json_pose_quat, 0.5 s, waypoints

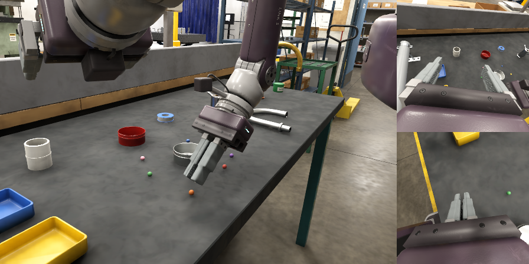R 366 98 52, 14 64 -76, 98 -20 1, 8. L 448 258 248, 83 -33 -45, -38 -93 -1, 94. Camera 116 494 305, 50 -79 -35, -84 -55 5
{"right": {"position": [0.366, 0.098, 0.052], "rotation": [0.218, -0.725, -0.594, -0.273], "gripper": 0.008}, "left": {"position": [0.448, 0.258, 0.248], "rotation": [0.097, 0.836, -0.166, 0.513], "gripper": 0.094}}

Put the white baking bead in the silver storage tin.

{"right": {"position": [0.444, -0.008, 0.078], "rotation": [0.123, -0.872, -0.379, -0.285], "gripper": 0.000}, "left": {"rotation": [0.097, 0.836, -0.166, 0.514]}}
